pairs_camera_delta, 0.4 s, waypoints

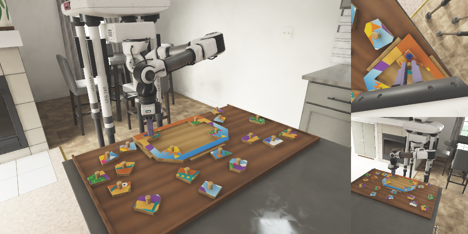R -95 55 865, 4 91 41, -11 -40 91, 13. Base. Camera 1358, -4 -91 -40

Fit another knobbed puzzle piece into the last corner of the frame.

position x=-1 y=+4 z=+1 grip=+16 | base forward=+0 left=+0 turn_left=+0.0
